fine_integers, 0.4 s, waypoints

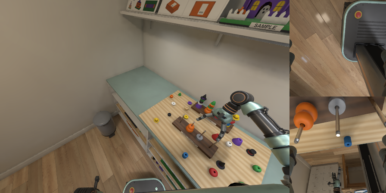R 389 -409 988, -18 38 -91, -91 -43 0, 126, tips 0 -72 147, 12 72 147, -12 72 147. L 124 249 736, 0 0 -100, -1 -100 0, 126, tips 0 75 145, 12 -74 147, -12 -74 147. Base. Camera 132 -6 1544, 70 -4 -71, -5 -100 0
38900,-40857,98751,-24154,15351,5374,12610,0,-7200,14673,1151,7245,14726,-1152,7157,14744,12435,24915,73635,-31393,140,3,12610,0,7515,14544,1151,-7410,14653,-1151,-7410,14652,0,0,0

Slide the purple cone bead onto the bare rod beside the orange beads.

38733,-42283,98929,-23994,15757,5057,11378,0,-6418,14541,1151,6355,14693,-1152,6394,14686,12441,24988,73610,-31409,-4,16,12610,0,7516,14543,1151,-7410,14652,-1152,-7410,14652,26,-9,9
